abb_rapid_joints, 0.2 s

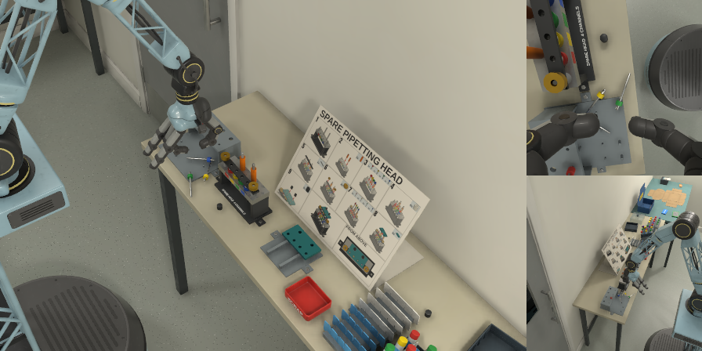R joints 12 23 4 128 -11 30 -168, 550 -91 146, -1 -7 -100, -98 19 0, 32, tips 0 -29 158, 30 125 157, 0 26 160, -30 125 157. Torso joints 518. Base. Camera -86 -1351 1509, 39 57 -72, 82 -57 0
MoveAbsJ [12.1,22.8,4.3,127.6,-11.0,30.1,-167.6], vmax, fine, tool0;
g_MoveTo 31.7;
Set_thumb [0.0,-28.6,157.8];
Set_index [30.3,124.7,157.1];
Set_middle [0.0,26.3,159.7];
Set_ring [-30.3,124.5,157.1];
Set_torso [517.7];
Set_base [0.0,0.0,0.0];

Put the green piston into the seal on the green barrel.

MoveAbsJ [15.4,25.9,10.1,129.4,-19.3,26.0,-165.9], vmax, fine, tool0;
g_MoveTo 31.6;
Set_thumb [0.0,-28.3,157.7];
Set_index [30.3,124.0,157.5];
Set_middle [0.0,26.8,159.8];
Set_ring [-30.3,125.1,157.2];
